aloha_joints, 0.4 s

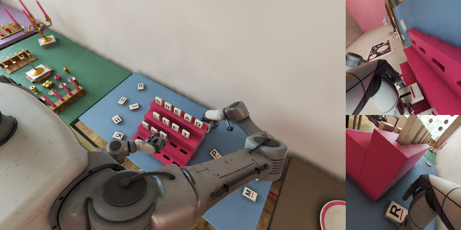R joints 59 43 -96 55 -35 53 70, 618 -198 37, -1 2 -100, -19 98 2, 36, tips 13 15 134, 16 86 136, 7 47 80, -11 43 71. L joints -11 20 -61 107 -80 -21 5, 382 -49 112, 97 -2 -24, 0 100 -5, 22, tips 14 -23 134, 16 -75 136, 7 -48 69, -11 -46 60. Torso joints 812. Base. Camera 133 -308 852, 44 33 -83, 58 -81 -2
[-0.191, 0.353, -1.062, 1.862, -1.403, -0.369, 0.082, 0.22, 0.014, -0.023, 0.134, 0.016, -0.075, 0.136, 0.007, -0.048, 0.069, -0.011, -0.046, 0.060, 1.032, 0.758, -1.682, 0.958, -0.615, 0.921, 1.225, 0.35, 0.013, 0.015, 0.134, 0.016, 0.086, 0.136, 0.007, 0.047, 0.080, -0.011, 0.043, 0.071, 0.812, 0.000, 0.000, 0.000]

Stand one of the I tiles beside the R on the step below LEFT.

[-0.181, 0.359, -1.048, 1.809, -1.533, -0.353, 0.234, 0.07, 0.013, -0.030, 0.132, 0.017, -0.067, 0.134, 0.007, -0.048, 0.069, -0.011, -0.046, 0.061, 1.032, 0.758, -1.682, 0.958, -0.615, 0.921, 1.225, 0.35, 0.013, 0.015, 0.134, 0.016, 0.087, 0.136, 0.007, 0.047, 0.080, -0.011, 0.043, 0.071, 0.812, 0.000, 0.000, 0.000]
